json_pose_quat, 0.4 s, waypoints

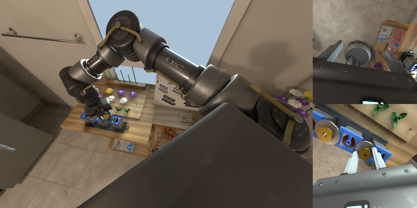R 516 36 120, 0 0 -100, -6 -100 0, 37. L 481 440 202, 0 0 -100, 68 -74 0, 110. Base. Head -34 54. Camera 111 -40 648, 49 -33 -81, -56 -83 0
{"right": {"position": [0.516, 0.036, 0.120], "rotation": [0.001, 1.000, -0.030, -0.002], "gripper": 0.037}, "left": {"position": [0.481, 0.440, 0.202], "rotation": [0.001, -0.932, -0.362, -0.002], "gripper": 0.110}, "base": [0.000, 0.000, 0.000], "head": [-0.589, 0.940]}

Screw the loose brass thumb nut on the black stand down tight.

{"right": {"position": [0.516, 0.037, 0.120], "rotation": [0.002, 0.904, 0.427, -0.002]}, "left": {"position": [0.481, 0.440, 0.201]}}
